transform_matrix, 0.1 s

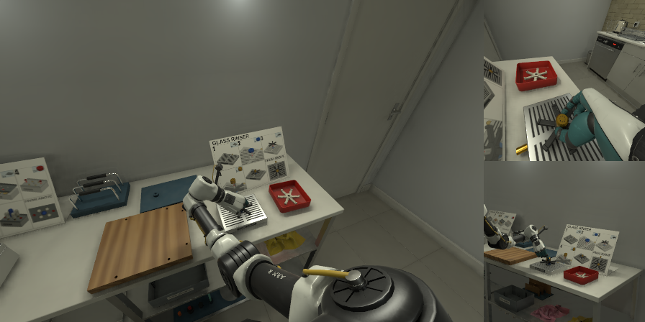R 504 -361 77, 26 -43 -87, -85 -52 0, 15, tips 14 27 124, 16 68 125, 7 45 62, -10 43 56, -22 42 51. Base. Head -36 36. Camera 65 -54 705, 66 -47 -59, -58 -81 0
matrix: 0.456 -0.852 0.257 0.504 -0.738 -0.524 -0.426 -0.361 0.497 0.004 -0.867 0.077; gripper: 0.015; thumb: 0.014 0.027 0.124; index: 0.016 0.068 0.125; middle: 0.007 0.045 0.062; ring: -0.010 0.043 0.056; little: -0.022 0.042 0.051
base: 0.000 0.000 0.000
head: -0.622 0.627

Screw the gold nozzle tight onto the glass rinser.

matrix: 0.689 -0.610 0.392 0.503 -0.528 -0.792 -0.306 -0.362 0.497 0.004 -0.868 0.076; gripper: 0.025; thumb: 0.015 0.020 0.124; index: 0.016 0.074 0.125; middle: 0.007 0.044 0.068; ring: -0.010 0.041 0.059; little: -0.021 0.039 0.055
head: -0.620 0.626
